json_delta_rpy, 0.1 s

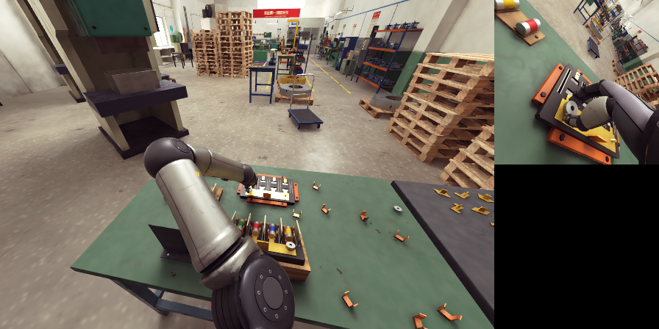R 147 -618 892, 1 0 -100, -21 -98 0, 21, tips 12 23 104, 21 56 105, 5 57 105, -8 36 46. Base. Head -80 38. Camera 66 -88 1456, 14 -78 -62, -98 -17 0

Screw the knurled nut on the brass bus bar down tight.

{"arm": {"position": {"x": 0.2, "y": -0.9, "z": 0.1}, "rotation": {"roll": 0.0, "pitch": 0.1, "yaw": -3.5}, "grip": 0.08}}
